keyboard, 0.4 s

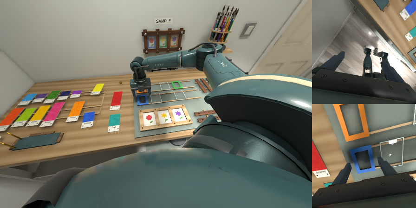R -86 452 470, 0 100 0, 99 0 17, 78. L -387 228 -9, 0 100 0, 77 0 64, 110. Base. Head -40 48. Camera 1357, 0 74 67, 100 0 0

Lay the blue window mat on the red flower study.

R> a1 f10
